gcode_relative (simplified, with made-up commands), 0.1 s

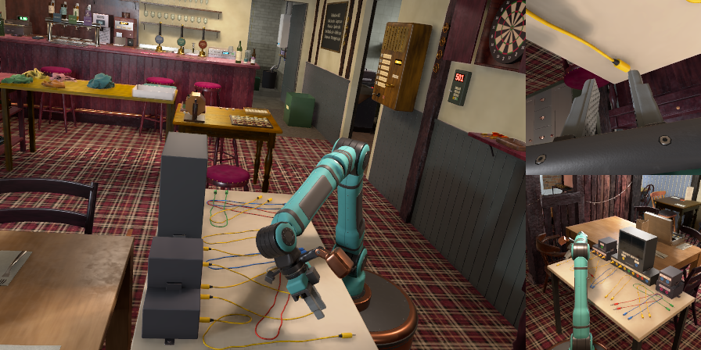R 531 638 73, -55 32 -77, -51 -86 0, 31. Camera 1056 1527 767, -32 -89 -32, -95 30 12

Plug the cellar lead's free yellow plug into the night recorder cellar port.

G91 G1 X-6.5 Y4.7 Z-0.2 A-0.2 B-0.2 C4.2 S31.2
